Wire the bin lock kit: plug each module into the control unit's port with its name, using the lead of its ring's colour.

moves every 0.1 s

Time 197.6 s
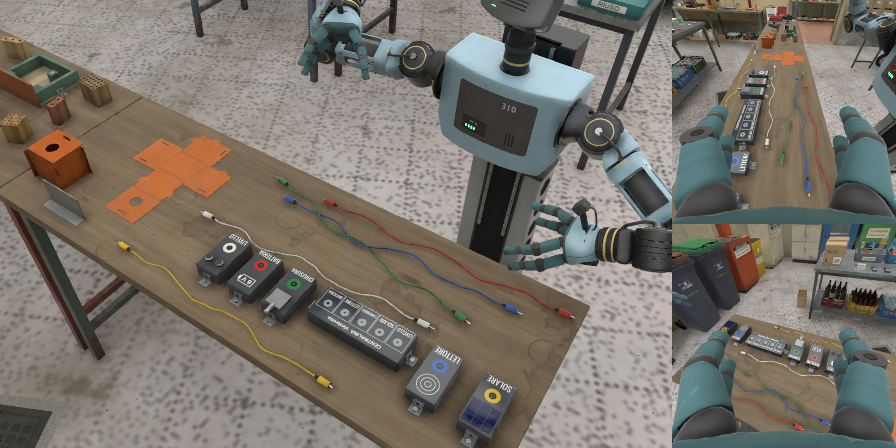C546 R498682541483545412402505521112t519434631i519566631m481566631r481434631e491718632 L588715452424540551555498584112t519566631i519434631m481434631r481566631e675735469

R501500501 L501499501
B503498501
B510491502
B520482503
B530474505
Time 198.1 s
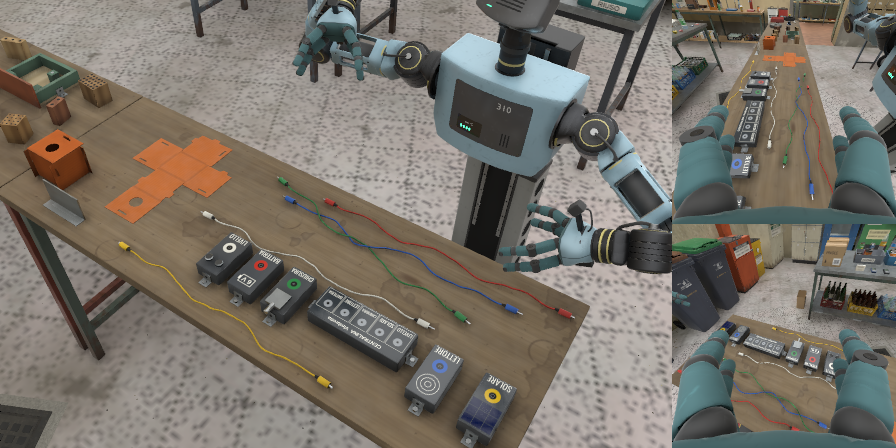C546 R493681540484545412402504521112t519434631i519566631m481566631r481434631e485718631 L584715450423539551554498584112t519566631i519434631m481434631r481566631e670735469

R492502501 B539467507
L495501500 B545462508
B549458509
B551457509
B550458509
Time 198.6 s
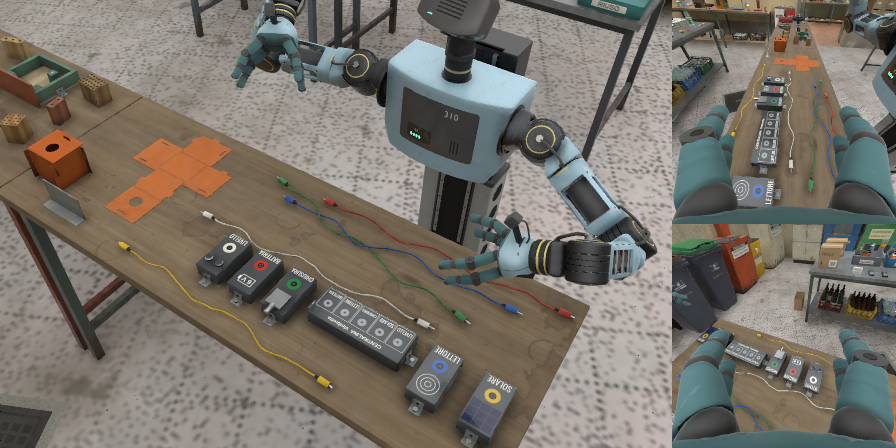C546 R461682529487545412402505517112t519434631i519566631m481566631r481434631e454718621 L555715443422540548552498586112t519566631i519434631m481434631r481566631e644735464

B546461508
B541465508
B534471506
B525479504
B514488502
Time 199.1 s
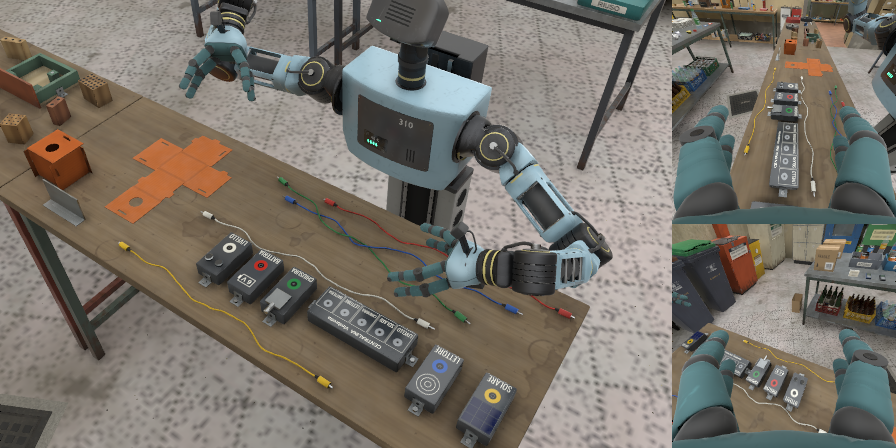C546 R438682521489545411401506515112t519434631i519566631m481566631r481434631e428718612 L534715437421540547550497587112t519566631i519434631m481434631r481566631e622735460

hold
hold
hold
hold
hold
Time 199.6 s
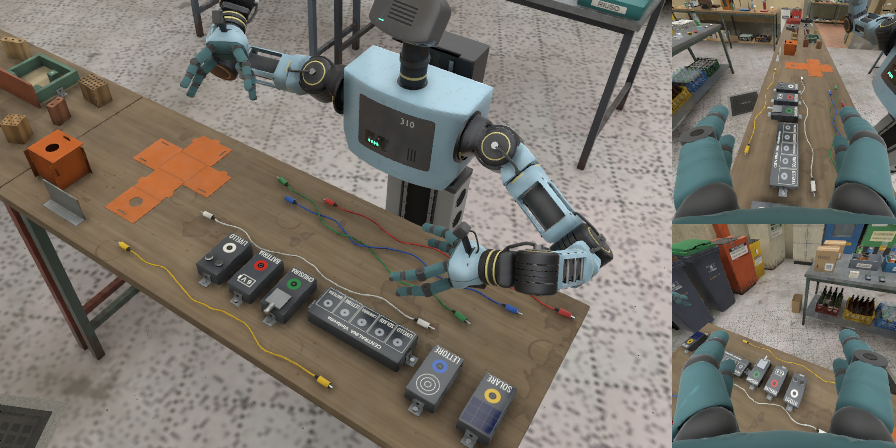C546 R439681521489545411401505515112t519434631i519566631m481566631r481434631e427718611 L535715437421540547550498587112t519566631i519434631m481434631r481566631e620735460

hold
hold
hold
hold
hold
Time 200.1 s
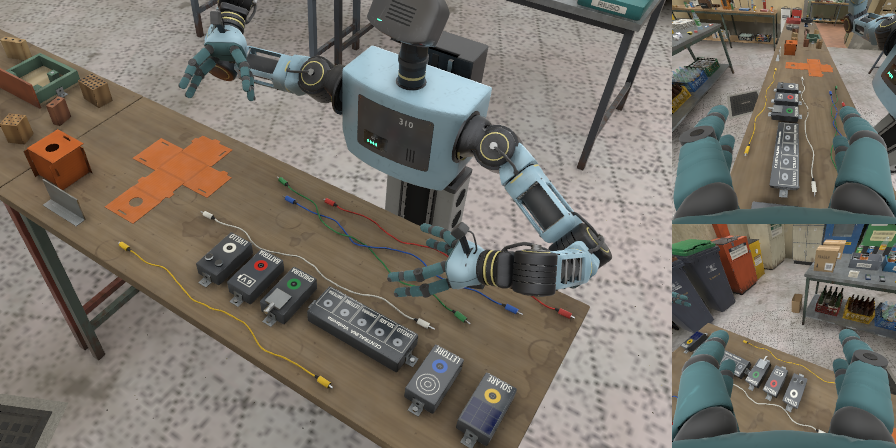C546 R439681521489545411401505515112t519434631i519566631m481566631r481434631e426718611 L535715437421540546550498587112t519566631i519434631m481434631r481566631e620735459

hold
R501502501501500499500t500503500i500497500m500497500r500503500 L499499502501499500500t500497500i500504500m500504500r500496500
R504505500502500497500t500512500i500488500m500488500r500512500 L498498503502499500500t500488500i500512500m500512500r500488500
R507510499505499494500 L496496504504497500500t500488500i500512500m500512500r500488500
R511516498507498490500t500511500i500489500m500489500r500511500 L494494506506496500500t500489500i500511500m500511500r500489500
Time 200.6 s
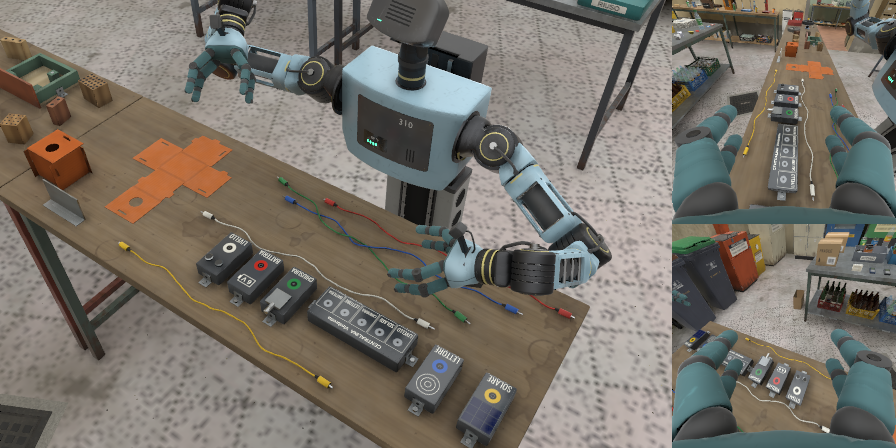C546 R440684520491548413402509515094t519445631i519556632m481556632r481444632e427717612 L533715437420539546548495588095t519555631i519444631m481444631r481556631e620735460

R514523497510498486500t500511499i500490499m500490499r500510499 L490492507509495500500t500489500i500511500m500511500r500489500
R516529497512499482500t500511500i500489500m500489500r500511500 L487491509512493501500t500489500i500511500m500511500r500489500
R518535498515500477500t500511500i500489500m500489500r500511500e504492507 L484490510515492501500t500489500i500511500m500511500r500489500
R520539500518501473500t500512500i500488500m500488500r500512500e497501496 L483489511518490501500t500489500i500511500m500511500r500489500
R523541502520503468500t500512500i500489500m500489500r500511500e492514484 L481488512521489501500t500489500i500511500m500511500r500489500
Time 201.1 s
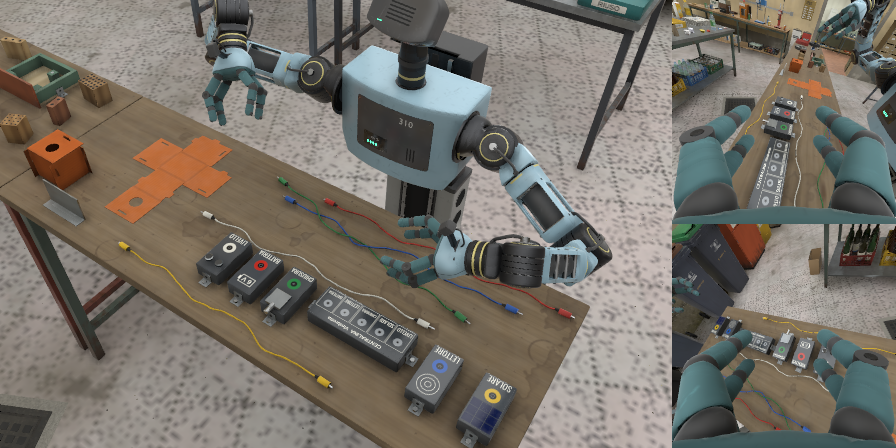C546 R448697519509565424408535519063t519461631i519541631m481541631r481459631e428715614 L527710441415529544538478590064t519539631i519459631m481459631r481541631e621736460

R523542503522505464500t500512500i500489500m500489500r500511500e493517483 L479487512524488501500t500488500i500511500m500511500r500489500
R523540505523508461500t500512500i500488500m500488500r500512500e496518490 L478488511527488500500t500488500i500512500m500512500r500488500
R521536507523512459500t500507500i500488500m500488500r500512500 L479488511529488500500t500489500i500512500m500512500r500488500
R518529508522515459500t500505500i500493500m500493500r500507500 L481490510531488500500t500494500i500507500m500507500r500493500
R515524507521518459500t500504500i500494500m500494500r500506500 L483491508532488500500t500496500i500506500m500506500r500494500
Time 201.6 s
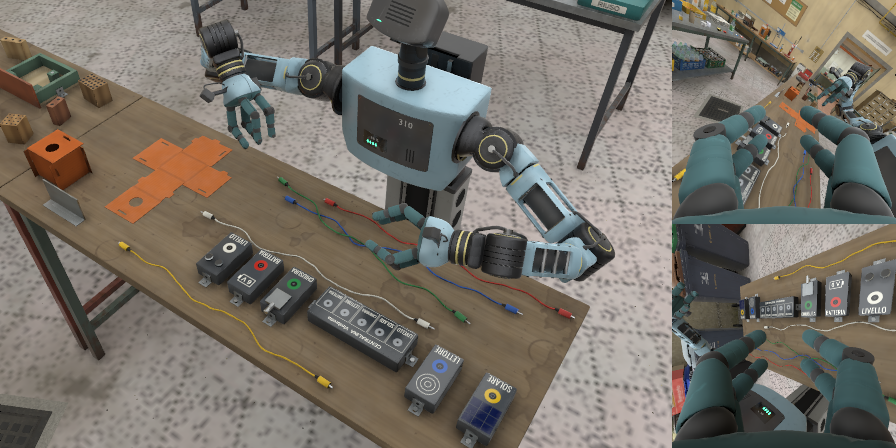C546 R457713521539572442444568547036t519475631i519527632m481527632r481473632e426722610 L518706445408513537523443579035t519524631i519473632m481473632r481527632e623737462

R511518505520520459500t500505499i500494498m500494498r500506498 L484493506533488500500t500496499i500506499m500506499r500494499
R506514502518522460500t500512496i500482494m500482494r500518494 L485495503534488501500t500491497i500513496m500513496r500487496
R501509499517524460500t500501500i500498500m500498500r500502500 L486497501535488501500t500500499i500502500m500502500r500498500
R496506497516526461500t500497501i500502501m500502501r500498501 L487498498537488501500t500503500
R490503495515528462500t500494502 L489500496538489500500
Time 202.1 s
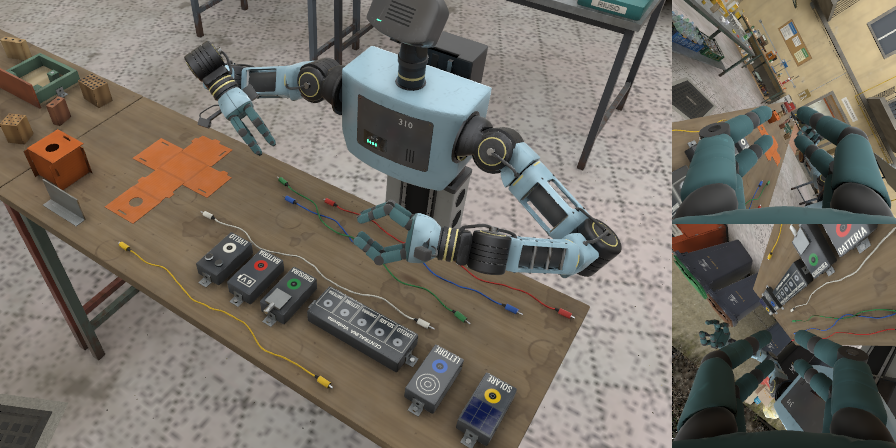C546 R458717521559557442507568573025t519479631i519520630m481520630r481480630e429736609 L511704445403498523512411544027t519522630i519479631m481479631r481521631e627736464

R484502493513529463500 L490502493539489500500t500502501
R477500491512531463500 L491505490540488500500
R471499489510532464500 L492507488541488501500i500499500m500499500r500501500
R464499489509534465500 L494510486543487502500
R457500489508535466500 L495513483544487502500
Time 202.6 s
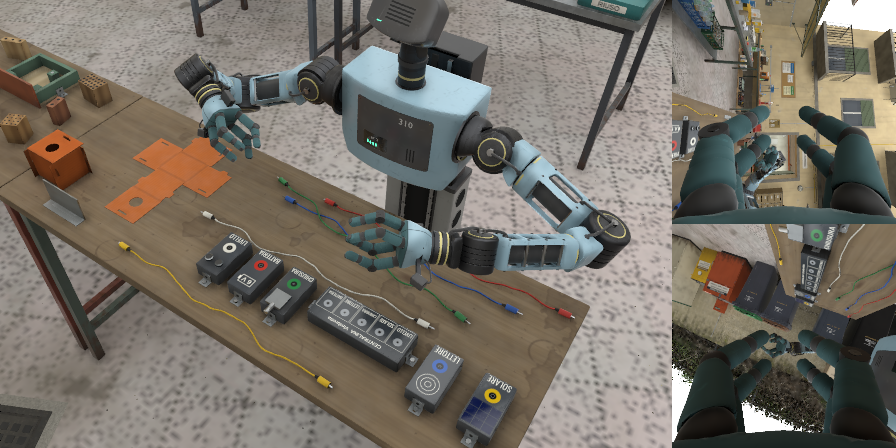C546 R447717516553537423568536564029t519477631i519523631m481523631r481477631e435747612 L507706439401489502511401488030t519523631i519477631m481477631r481523631e630732466

R450501491506536467500 L496516481546487502500
R445502493505537468500 L497519479547486502500
R441504496503537470500 L499523479547486503500
R438506498502536472500 L501526478547486504500
R436508500501536474500 L502530477548485505500
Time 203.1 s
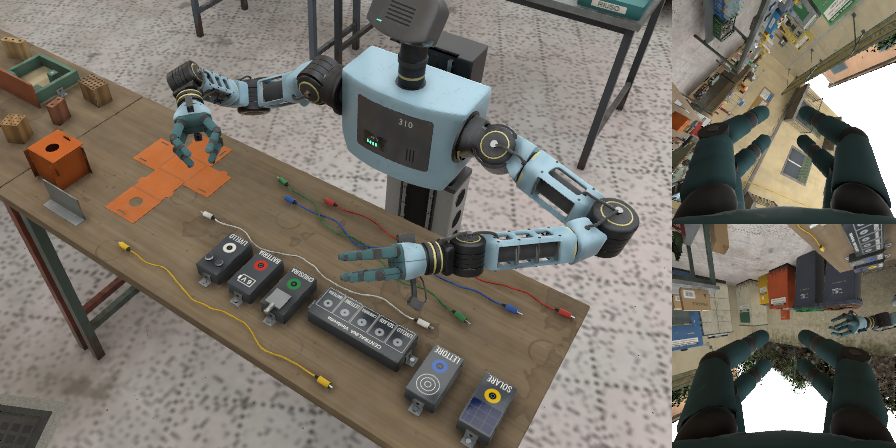C546 R422718513521525405598494520029t519477631i519523631m481523631r481477631e441752617 L506715430403492476523431431030t519523631i519477631m481477631r481523631e632724466

R436509502501535476500 L502534478548485504500
R436511505500535477500 L501538479548485504500
R437512507500534479500 L500541482547485504500
R438515509499533480500 L499542484547485505500
R440517509500532481500 L497544487547485505500
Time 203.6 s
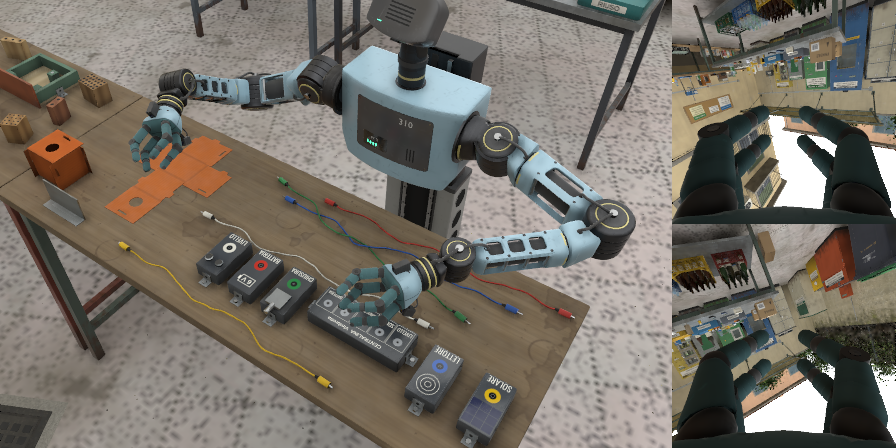C546 R395724515482524405589462474029t519477631i519523631m481523631r481477631e443751620 L506731421411510456543491410030t519523631i519477631m481477631r481523631e630723463

R444519509499531482500 L495545490547484505500
R449522507500530482500 L494546494547483505500
R454524505500529483500 L492547497546482504500
R458526504501528482500 L491548500546482504500
R462528503501527482500 L488549504545481503500
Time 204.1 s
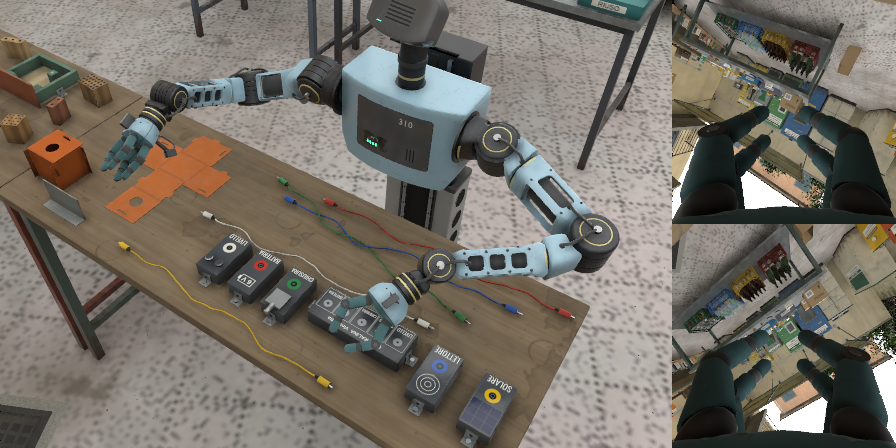C546 R373734518453533418558442443029t519477631i519523631m481523631r481477631e440747620 L502751418421536450561548438030t519523631i519477631m481477631r481523631e622728459

R464530502502526482500 L486549507545480502500
R467533501503526481500 L484547512545478500500
R470536501503526480500e485498477 L483546515544477498500
R475540502504527477500e488514465 L482544518542474496500
R481545501504527474500e492527454 L482541520540472494500
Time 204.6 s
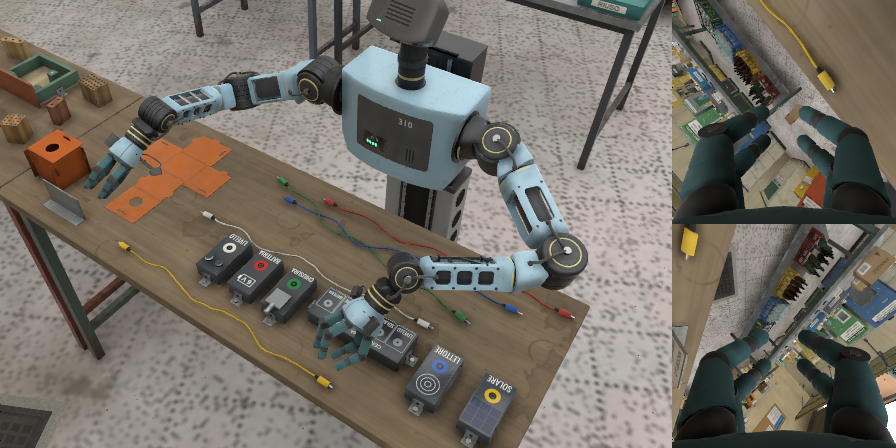C546 R359750519439552440514433427029t519477631i519523631m481523631r481477631e435745613 L496772423437567459573569500030t519523631i519477631m481477631r481523631e608736454

R492550499505525470500e493523453 L483536520536470493500
R502554498506523467500e494517456 L486530518532469491500
R512553499506520467500e499518457 L490522515525470490500
R519550500506516468500e505523455 L494515511519472490500
R523543499505512472500e509524457 L496508507513476492500
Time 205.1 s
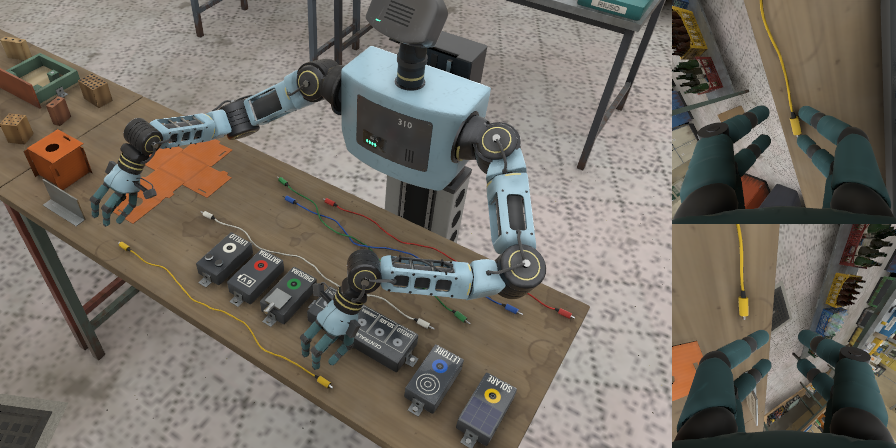C546 R361773519455581462462445426029t519477631i519523631m481523631r481477631e434755595 L491783430463588469567548556030t519523631i519477631m481477631r481523631e589741452

R525536498505509476500e510520462 L498504504508480493500
R523527498504506481500e509514470 L500502502505485495500
R520521499503504485500e507510477 L501501501503488496500
R514514500502502489500e505506484 L501500500502492497500
R510509500501502493500e503504489 L501499500501494498500
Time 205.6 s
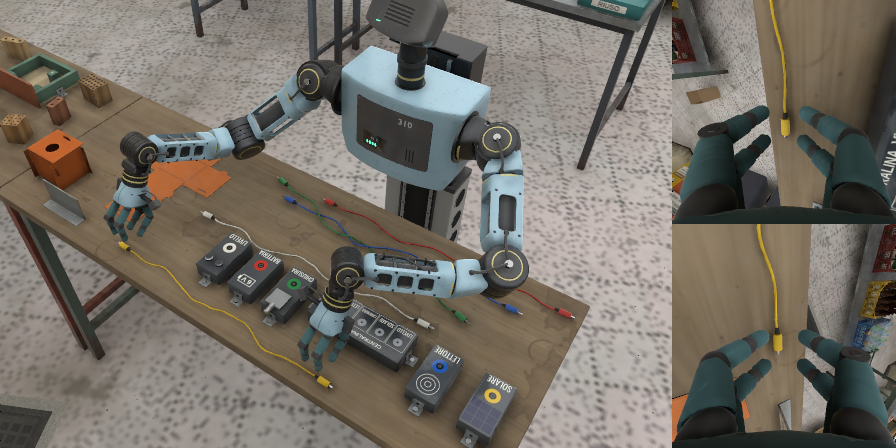C546 R370784519474591469445459427029t519477631i519523631m481523631r481477631e437761584 L490785430475592469558540571030t519523631i519477631m481477631r481523631e581742453

R506504500501501496500
hold
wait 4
L502500501
R502498501 L503499501
hold
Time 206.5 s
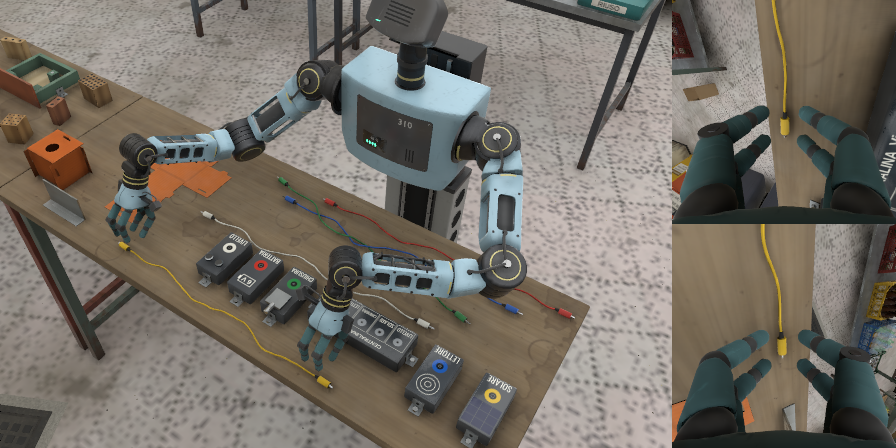C546 R371785519476592469443461427029t519477631i519523631m481523631r481477631e438762582 L491784431476592469557539573030t519523631i519477631m481477631r481523631e580742453

hold
hold
hold
R499504496505499496500 L499505496507500496500
R498509492511499491500 L497510491513499492500
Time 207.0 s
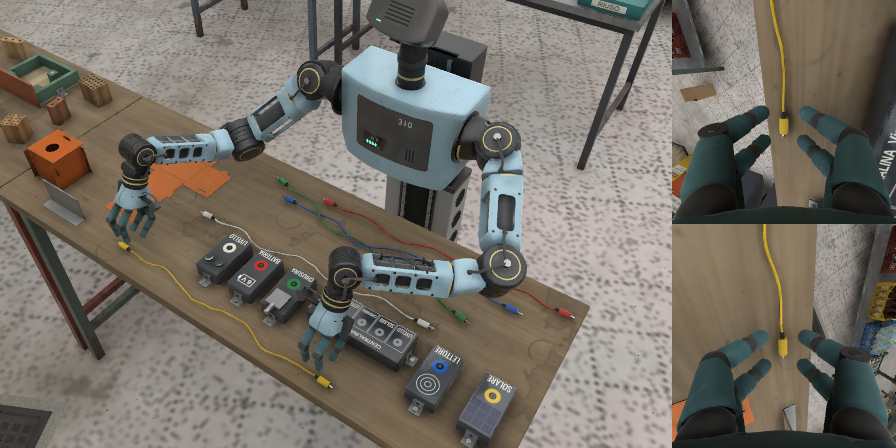C546 R371785518478593472443464426029t519477631i519523631m481523631r481477631e437761582 L491785430478593472557535574030t519523631i519477631m481477631r481523631e580742453

R496513489516498487500 L495514488518499489500
R496515489517498485500 L494516488519499488500
R497515490517498485500 L495516490519499488500
R499514493516499486500t500505500i500495500m500495500r500505500 L497516493518499488500t500495500i500506500m500506500r500494500
R500513496512499491500e491464466 L499515496513500492500
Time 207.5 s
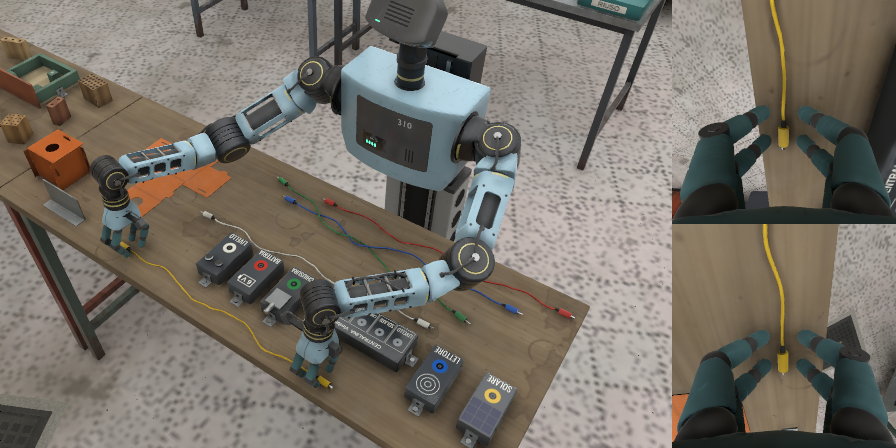C546 R369792514500600494440495420026t519479631i519521631m481521631r481479631e431748565 L488792426495600499560504580026t519521631i519479631m481479631r481521631e564739455

R502513499t500505500e495479484 L500515499507500496500t500495500
R502510502t500505500i500495500m500495500r500505500 L502511500t500495500i500506500m500506500r500494500
R502507502t500505500i500495500m500495500r500505500 L502508501t500495500i500506500m500506500r500494500
R502504501t500505500 L502505501t500495500i500506500r500494500
R502504500t500505500i500495500m500495500r500504500 L502506500t500495500i500506500m500505500r500494500
